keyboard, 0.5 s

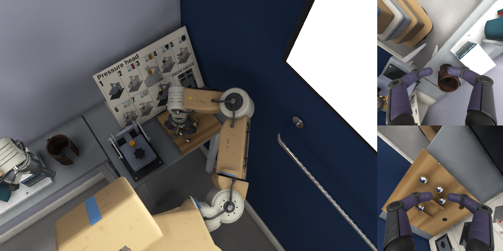R -36 1211 519, 0 100 0, -97 0 26, 27, tips 0 -22 130, 0 22 130. L -505 1057 293, 0 100 1, -98 0 19, 27, tips 0 22 130, 0 -22 131. Base. Camera 2080, 0 91 41, 100 0 0

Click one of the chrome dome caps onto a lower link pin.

R> d5 r12 w19 e20 l1 L> x1
